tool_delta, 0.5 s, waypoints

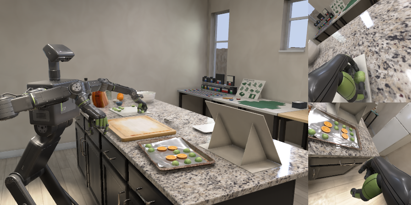R -262 364 1211, -1 100 0, 97 0 -24, 30, tips 15 15 125, 15 78 125, 7 44 74, -9 41 66, -21 39 60. L -104 526 2328, 1 100 -1, -70 0 -72, 18, tips 17 -23 107, 17 -68 108, 6 -43 67, -10 -40 60, -21 -40 55. Base. Camera 534, 0 18 98, 100 0 0

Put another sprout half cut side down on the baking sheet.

R500499500500500500499t500500500m500500499r500500500l500500499 L565551451500499510496t500498499i501504499m500500500r500499500l500500500 B500500500
